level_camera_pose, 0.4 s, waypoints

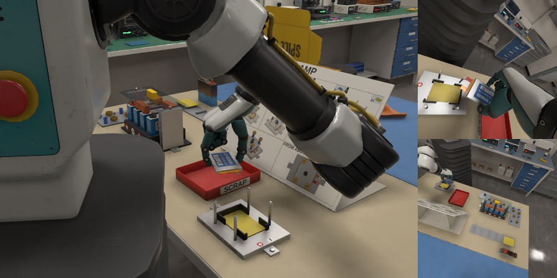R 27 389 797, 1 100 1, -97 1 -23, 34, tips 15 13 125, 15 78 126, 6 45 63, -10 43 56, -22 42 51. Base. Camera 514, 0 40 92, 100 1 0
R507597449501600501403501477034t500500500i500500500m500500500r500500500l500500500 B500500500

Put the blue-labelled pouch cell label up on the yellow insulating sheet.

R516609430500600500416501445019t501519497i502481497r500499500
